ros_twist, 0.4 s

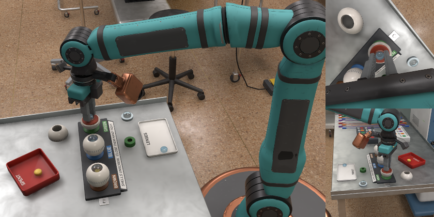R 485 -375 926, 0 0 -100, -82 -57 0, 20. Camera 807 457 1655, -45 -64 -63, -82 57 1

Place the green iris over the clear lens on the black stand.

twist: {linear: {x: -0.003, y: 0.003, z: 0.031}, angular: {x: 0.01, y: 0.01, z: 0.00}}
gripper: {position: 0.031}
